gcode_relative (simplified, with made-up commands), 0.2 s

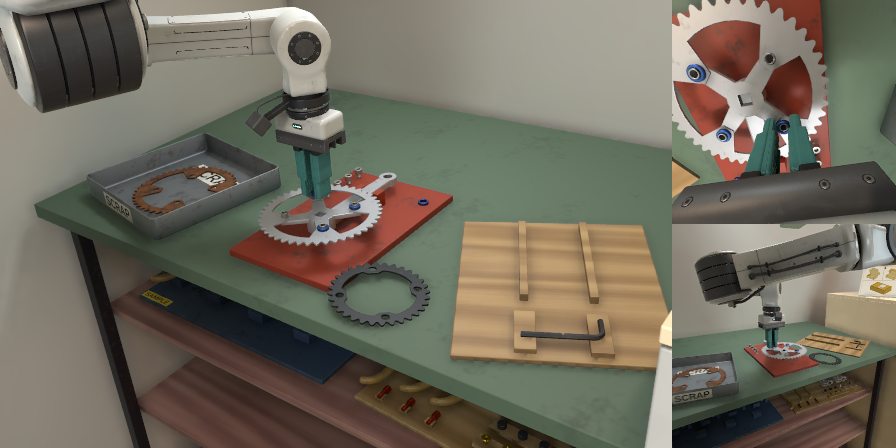R 693 195 68, 0 0 -100, -25 97 0, 16. Base. Camera 131 -680 575, 49 72 -48, 80 -60 -9

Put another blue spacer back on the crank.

G91 G1 X0.2 Y0.1 Z-2.5 A0.0 B0.0 C0.0 S30.6
